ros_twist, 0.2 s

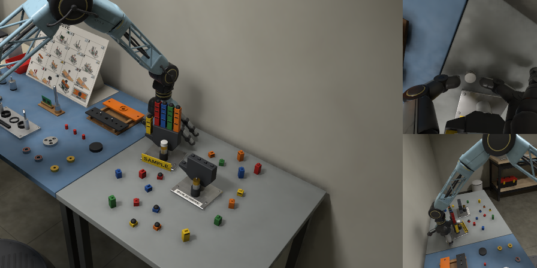R 767 167 19, 1 -1 -100, 85 -53 2, 37, tips 0 -31 158, 30 125 157, 0 29 160, -30 125 157. Base. Camera 399 -1164 1022, 30 76 -58, 94 -32 7

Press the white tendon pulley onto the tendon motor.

twist: {linear: {x: 0.004, y: -0.003, z: -0.027}, angular: {x: 0.00, y: 0.00, z: 0.00}}
gripper: {position: 0.037}
thumb: {thumb_x: 0.000, thumb_y: 0.000, thumb_z: 0.000}
index: {index_x: 0.000, index_y: 0.000, index_z: 0.000}
middle: {middle_x: 0.000, middle_y: 0.000, middle_z: 0.000}
ring: {ring_x: 0.000, ring_y: 0.000, ring_z: 0.000}
cmd_vel: {linear: {x: 0.000, y: 0.000}, angular: {z: 0.00}}
